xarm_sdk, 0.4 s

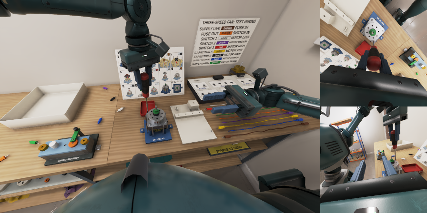R 325 -215 240, 0 100 0, 100 0 0, 48. L 450 -12 254, 0 -1 -100, -47 88 -1, 29. Base. Head -10 45. Camera 109 -13 472, 70 -12 -71, -17 -99 0
right.set_servo_cartesian([325.5, -214.7, 240.0, 90.6, -89.8, 179.3])
right.set_gripper_position(374)
left.set_servo_cartesian([450.0, -12.5, 254.0, -179.6, -0.2, -152.2])
left.set_gripper_position(222)
base.move(0.0, 0.0, 0.0)
head.move(-9.5, 45.0)

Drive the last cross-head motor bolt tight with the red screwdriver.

right.set_servo_cartesian([325.8, -214.7, 240.1, 89.2, -89.8, 180.7])
left.set_servo_cartesian([449.9, -9.7, 251.0, -179.1, 0.0, -206.2])
left.set_gripper_position(1)
base.move(-0.2, -0.1, 0.0)
head.move(-9.4, 45.0)
